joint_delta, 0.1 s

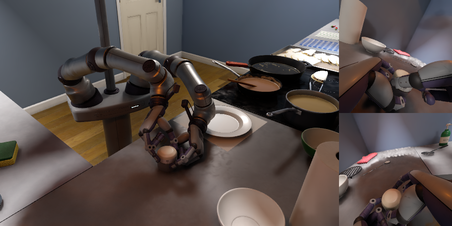R joints -23 65 35 113 -66 -46, 763 -52 49, 67 17 -73, 18 -98 -7, 29, tips 15 14 137, 26 89 138, 6 31 83, -11 27 72. L joints -8 72 30 53 39 -15, 773 -42 17, 1 -89 -46, -99 5 -12, 28, tips 18 -15 137, 26 -86 138, 5 -32 79, -11 -28 71. Camera 1311 -328 564, -76 40 -52, 47 88 0

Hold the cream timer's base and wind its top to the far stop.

R535431616530637403502t499498500i500501500m500500500r500500500 L499500502503497496485t505463491i497539487m500500500r500500500
